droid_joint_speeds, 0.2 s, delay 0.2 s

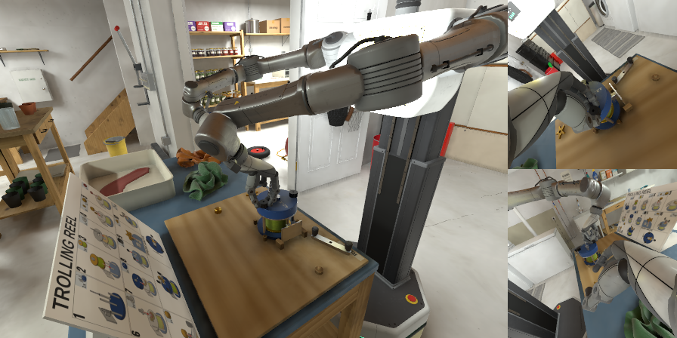R joints 54 66 -61 79 147 -80 -30, 537 -292 211, -71 41 -57, 50 87 0, 21, tips 15 24 122, 17 77 124, 7 47 80, -11 43 71. L joints 81 26 -86 71 121 -93 -122, 593 59 132, 0 -1 -100, 100 1 0, 17, tips 16 -34 134, 26 -66 135, 6 -67 135, -11 -45 61. Torso joints 804. Base. Camera 852 558 498, -39 -82 -43, -89 45 -4

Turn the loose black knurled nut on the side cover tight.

[0.00, 0.00, 0.00, 0.00, 0.00, 0.00, 0.00, 0.79, 0.000, 0.000, 0.000, 0.000, 0.000, 0.000, 0.000, 0.000, 0.000, 0.000, 0.000, 0.000, 0.15, -0.10, -0.31, 0.46, -0.62, -0.18, -1.20, 0.98, 0.000, 0.009, 0.008, 0.001, -0.007, 0.004, 0.000, 0.000, 0.000, 0.000, 0.000, 0.000, 0.002, 0.000, 0.000, 0.00]
